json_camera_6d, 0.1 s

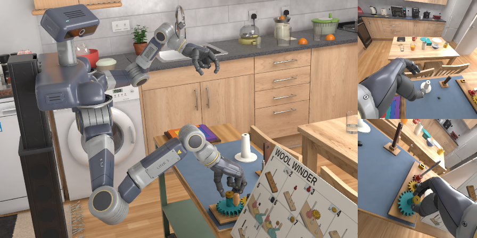R 157 228 1340, 6 94 35, 98 -13 18, 22, tips 15 28 124, 24 63 126, 6 65 125, -10 40 57, -22 41 52. L 117 -191 1698, 33 90 -30, -90 21 -37, 50, tips 15 -15 124, 24 -79 125, 6 -80 125, -10 -40 66, -22 -39 59. Base. Camera 782, -7 -93 -35
{"right": {"position": [0.157, 0.228, 1.340], "rotation": [-0.213, -0.326, 0.921, 0.975, -0.131, 0.179], "gripper": 0.022, "thumb": [0.015, 0.028, 0.124], "index": [0.024, 0.063, 0.126], "middle": [0.006, 0.065, 0.125], "ring": [-0.010, 0.040, 0.057], "little": [-0.022, 0.041, 0.052]}, "left": {"position": [0.117, -0.191, 1.698], "rotation": [0.270, -0.389, -0.881, -0.905, 0.211, -0.370], "gripper": 0.050, "thumb": [0.015, -0.015, 0.124], "index": [0.024, -0.079, 0.125], "middle": [0.006, -0.080, 0.125], "ring": [-0.010, -0.040, 0.066], "little": [-0.022, -0.039, 0.059]}, "base": [0.000, 0.000, 0.000]}

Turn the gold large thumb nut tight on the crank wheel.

{"right": {"position": [0.157, 0.229, 1.339], "rotation": [-0.632, -0.227, 0.741, 0.772, -0.271, 0.576], "gripper": 0.026, "thumb": [0.014, 0.025, 0.124], "index": [0.024, 0.066, 0.126], "middle": [0.006, 0.067, 0.125], "ring": [-0.010, 0.041, 0.057], "little": [-0.021, 0.041, 0.052]}, "left": {"position": [0.117, -0.191, 1.698], "rotation": [0.269, -0.389, -0.881, -0.905, 0.211, -0.370], "gripper": 0.050, "thumb": [0.015, -0.015, 0.124], "index": [0.024, -0.079, 0.125], "middle": [0.006, -0.079, 0.125], "ring": [-0.010, -0.040, 0.066], "little": [-0.021, -0.039, 0.059]}, "base": [0.000, 0.000, 0.000]}
